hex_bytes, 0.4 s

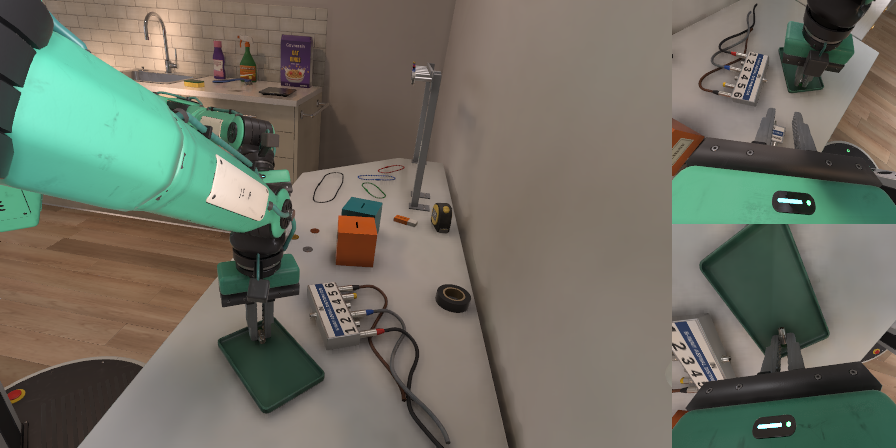R -91 425 450, -1 100 -1, -94 -1 -35, 10. L -100 336 593, 26 67 -69, -94 0 -34, 26. Camera 443, 3 46 89, 100 -7 0

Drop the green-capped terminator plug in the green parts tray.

8027FE80C7F68017FEC81800800800800800800C37
